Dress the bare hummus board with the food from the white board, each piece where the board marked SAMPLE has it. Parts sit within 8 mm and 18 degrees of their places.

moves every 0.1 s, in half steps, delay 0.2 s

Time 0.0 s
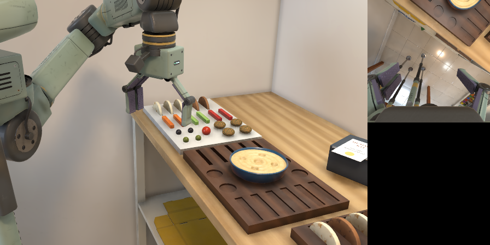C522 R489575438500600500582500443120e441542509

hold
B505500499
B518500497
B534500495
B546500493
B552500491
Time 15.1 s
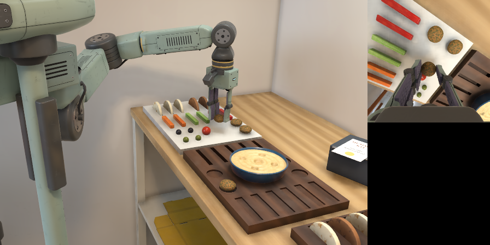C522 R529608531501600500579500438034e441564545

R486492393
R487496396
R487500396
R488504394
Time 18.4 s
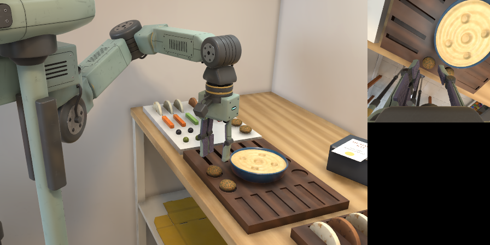C522 R522603470501600500579500438043e460552536

R528480600501494503500
R530496608502494501500
R531500606501494498500
R530502608501492498500
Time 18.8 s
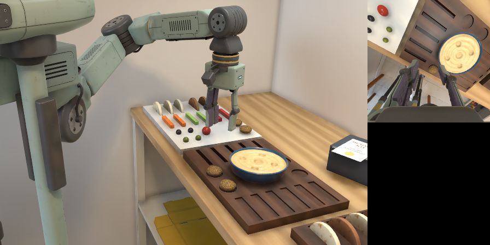C522 R527593488500600500581500441046e454553539

R530502608502492501500
R531502606502494501500
R531504606503494499500
R532512604503492499500
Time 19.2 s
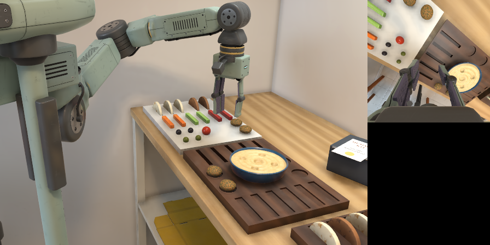C522 R533593511499600499584500446046e451556540

R530520603503492499500
R529534601501494498500
R528546595501494498500
R524560579
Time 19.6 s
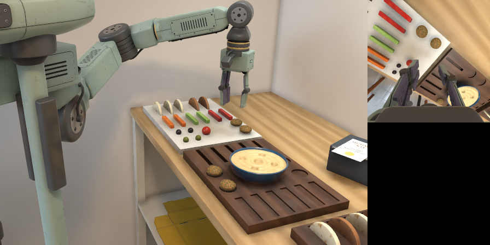C522 R540596533499600499587500450046e454559541

R518566558503496499500
R509556534
R505540515
R502520504
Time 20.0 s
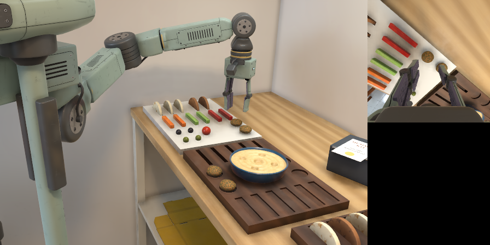C522 R544607547499600499588500453046e456564541

hold
hold
hold
R498512499
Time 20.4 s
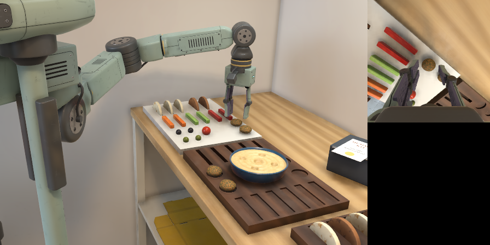C522 R545612549500600500588500453046e456567542

R498526499
R498530499
R500524500
R499514502
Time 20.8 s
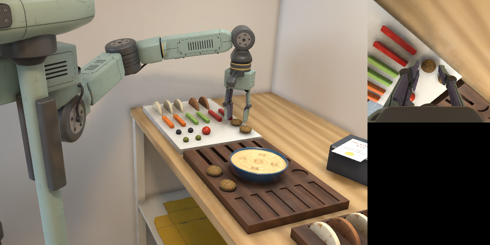C522 R544615549500600500588500453046e455568542

R500508500
hold
hold
R500500500500500500486
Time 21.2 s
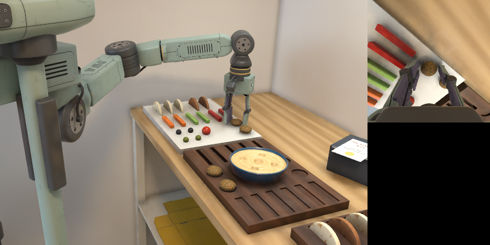C522 R544618549500600500588500453046e455570543

hold
hold
hold
hold
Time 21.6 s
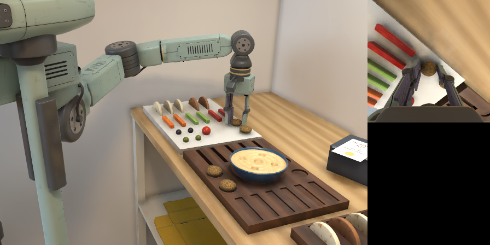C522 R544618549500600500588500453035e455570543

hold
R500482500
R500466496
R512456470500502500500
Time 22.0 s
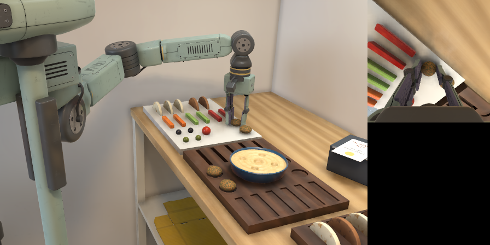C522 R544617549500600500588500453034e455569543

R524458442500504500500
R533470417
R538482404500504500500
R539492402500504500500
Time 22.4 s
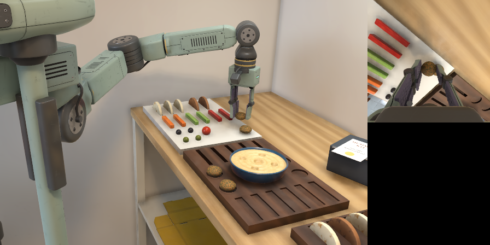C522 R549609538500600500587500451034e460564540

R541496396500504500500
R539500399500504500500
R540502398500504500500
R539508399500504500500
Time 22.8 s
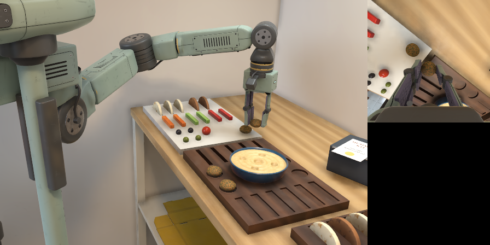C522 R557608516500600500586500449034e471563535

R539512402498504499500
R535518409498504499500
R531522420
R522524445500502500500
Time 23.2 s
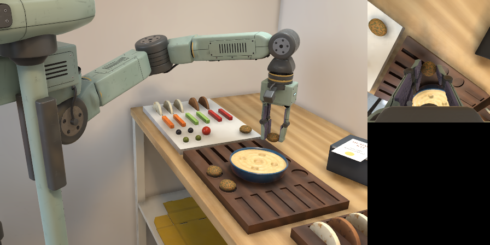C522 R565609497500600500585500447034e480563529

R513522471
R505512489
hold
hold
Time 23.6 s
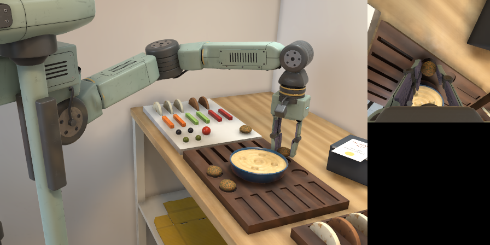C522 R569614487500600501584501446034e487565524

hold
R499510502
R497520501
R499520502
R499514502
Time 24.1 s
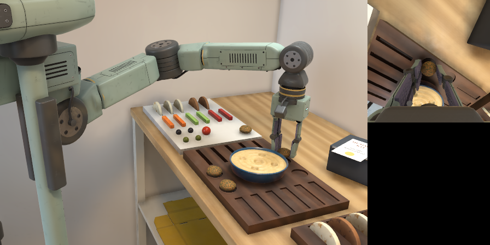C522 R568616487500600500584500445034e487566524

R500508500
R500504500500502500509
hold
R500500500500500500500
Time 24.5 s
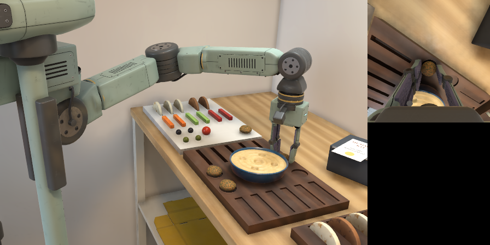C522 R568618487500600500584500445034e487567525

hold
hold
hold
R500486500
R499468502
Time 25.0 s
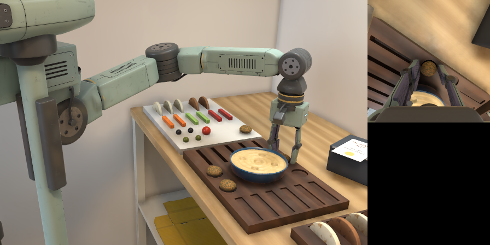C522 R568619487500600500584500445043e487567525

R501440503
R497420508500502500500
R488418528500510500500
R479430553500520500503
